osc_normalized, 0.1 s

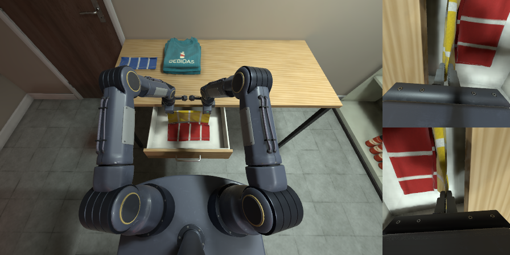R 607 -89 798, 16 0 -99, 99 -1 16, 3. L 610 119 797, 16 0 -99, -99 2 -16, 7. Base. Head 0 60. Camera 41 0 1592, 49 0 -87, 0 -100 0

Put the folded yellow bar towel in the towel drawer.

[-0.032, 0.000, -0.031, 0.000, 0.000, 0.000, 1.00, -0.031, 0.001, -0.031, 0.000, 0.008, 0.000, 0.91, 0.000, 0.000, 0.000, 0.000, 0.000]
